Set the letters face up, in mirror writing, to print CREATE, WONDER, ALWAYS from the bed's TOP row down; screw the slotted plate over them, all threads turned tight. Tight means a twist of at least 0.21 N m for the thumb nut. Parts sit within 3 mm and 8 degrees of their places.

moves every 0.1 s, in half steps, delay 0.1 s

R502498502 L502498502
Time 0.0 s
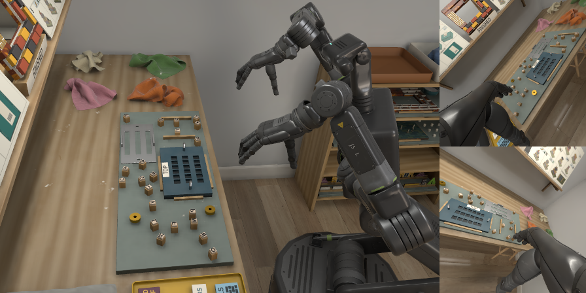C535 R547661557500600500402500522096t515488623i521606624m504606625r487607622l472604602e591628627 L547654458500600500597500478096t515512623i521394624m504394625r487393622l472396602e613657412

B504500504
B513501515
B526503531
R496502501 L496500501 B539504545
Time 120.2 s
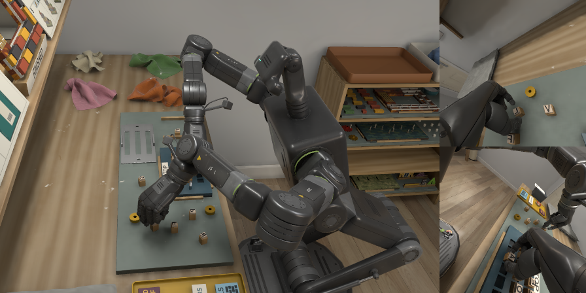C535 R505709514500600500513500401007t515530624i516559625m507545563r490543556l478542550e496660616 L479709456500600500582500558014t515473624i515432625m507456574r490459566l478461560e551655409

R502494502t501498500i500502500 L502506500t500496500i501505500
R502486502t500498500i499503500 Lt500496500i501505500
R502470502t500493500i499509500m500498503r500499504l500499503 Lt500496500i501505500
R501456504t500495500m500498505 Lt500499500i500501500
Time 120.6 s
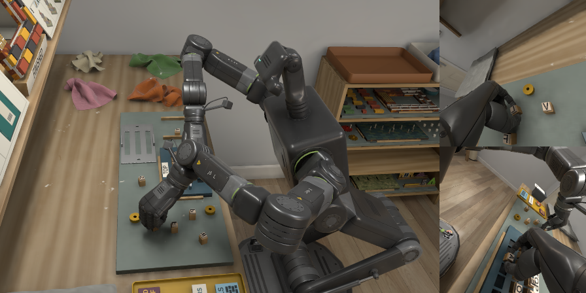C535 R505708515500600500513500401011t516528624i516562626m507545563r490543556l478542550e497660616 L479712456500600500582500558007t515469624i516438626m507456574r490459566l478461560e551657409

R495448515500488500500t500497500m499499507r500498507l501498506 Lt500495498i500506498m500500499r500500499l501500499
R488452532500472500500m499500506l501499503 L502492502t501490497i501510497m500500497r500500497l501500497
R477470559500448500500m500500506r500500504l501498503e501536527 L502474502t501487496i502513496e503484507
R469486584500428500500r500500502l501499503e499548528 L501450504i502512496m500500497r500500497
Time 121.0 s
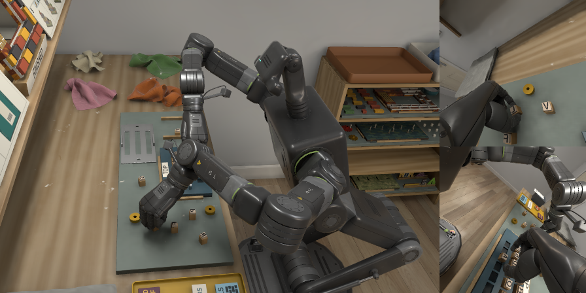C535 R504699517500600500521500402018t515523624i515570625m506543570r490541562l478540556e497659618 L479711456500600500582500558005t515468624i515439625m507456573r490459565l479461559e551657409

R461496605500412500500r500500502e496554522 L507438519498502500500t501487496i502512496m500500497r500500497l501500497
R457500616500402500500m500501502r500500502l500500502e492550509 L515440539498506500500m500500497
R454500620502396498500r500500502e490534496 L525450567500512500500m500500497r500500497
R455500616502398500500l500500501e490520488 L533460589500516500500i502512496m500500497r500500497l500500498
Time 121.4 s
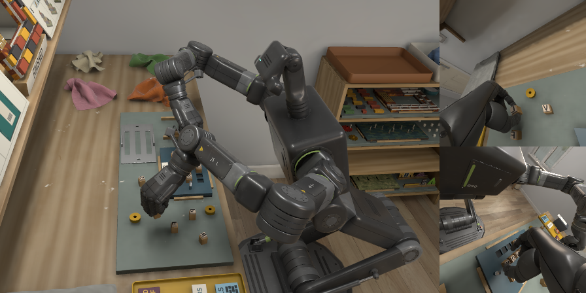C535 R496698537499600499571500429018t515523624i515571626m507543574r490541565l479539559e497669623 L480701459500600500583500556005t515468624i516440625m507456569r490460561l479461555e551651411

R462506601502410500500e492520490 L539474600500520500500
R469516582502428500500e495516495 L539490600500518500500m500500497r500499497l500499498
R476526567504440501500e504482501 L538498604500518498500
R480536555504452501500e511464508 L543498615500522498500m500500497l500499499
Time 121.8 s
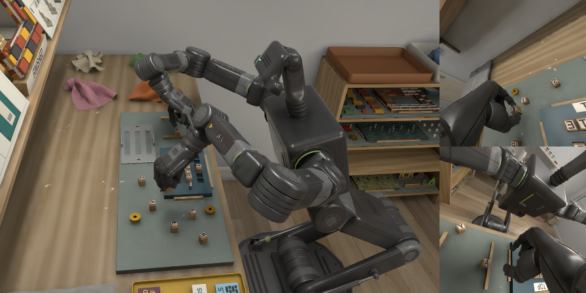C535 R488699557500600498599500483019t515523624i515571626m507544574r490541566l479539559e496673622 L487696478500600499589501546005t515468624i516440625m507456566r490460559l479460553e546644419

R487536540502466500500e511468508 L549496626502524500500
R494524521502482500500e504490503 L552498633502524500500m500499498r500499499l500499499
Re500494498 L548498630502524500500
L544500617500522498500
